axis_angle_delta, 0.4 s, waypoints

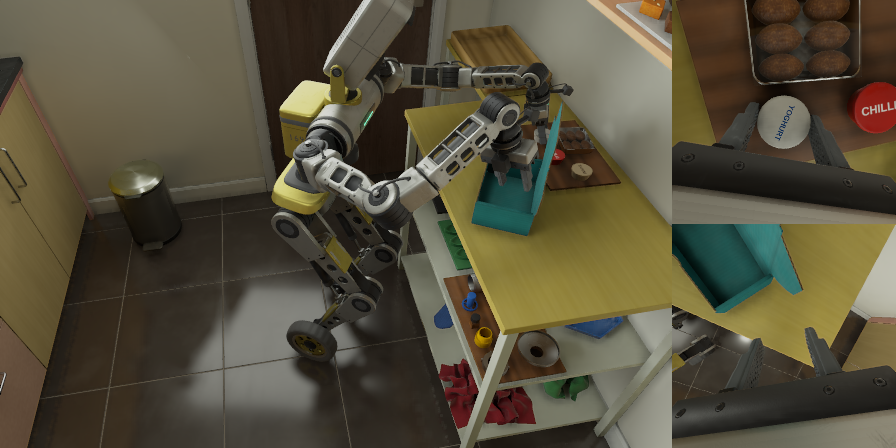R 527 -173 251, 31 16 -94, 92 -30 25, 50. L 579 361 30, 34 3 -94, 9 -100 0, 59. Base. Camera 517 -1134 1043, -29 63 -72, 92 38 -4

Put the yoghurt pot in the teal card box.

left position: 0.0 0.0 0.3; rotation: -0.20 -0.42 -0.88 0.1; gripper: 5.4
